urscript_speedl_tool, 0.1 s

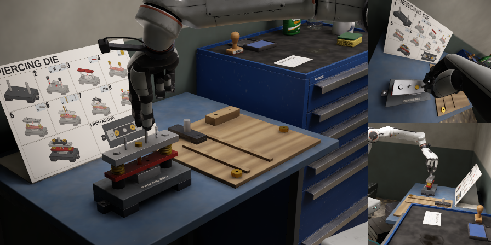R -92 460 1154, 2 100 -2, -25 2 97, 1, tips 21 54 177, 34 76 178, 9 77 178, -14 59 82, -31 58 75. Base. Camera 645, 0 38 93, 100 1 0

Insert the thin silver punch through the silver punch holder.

speedl(in_tool([-0.002, -0.004, 0.030, 0.00, 0.00, 0.00]), a=5)
rq_move(255)
set_thumb([0.000, 0.000, 0.000])
set_index([0.000, 0.000, 0.000])
set_middle([0.000, 0.000, 0.000])
set_ring([0.000, 0.000, 0.000])
set_little([0.000, 0.000, 0.000])
set_base([0.000, 0.000, 0.00])
